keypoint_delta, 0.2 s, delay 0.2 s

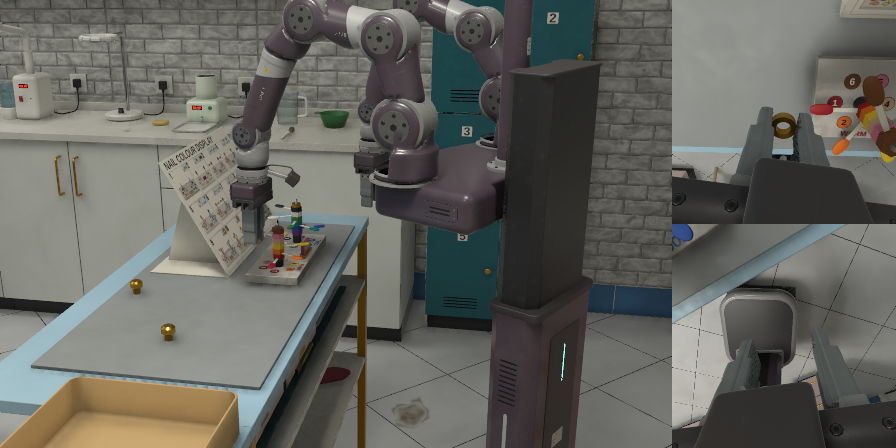R 85 569 1953, -1 100 0, 48 1 88, 48. L -180 562 1653, -2 100 0, 36 1 93, 21. Base. Camera 698, 0 31 95, 100 1 0

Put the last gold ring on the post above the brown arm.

R520505504500500503504499501 L536471586504499495500499509 B500500500
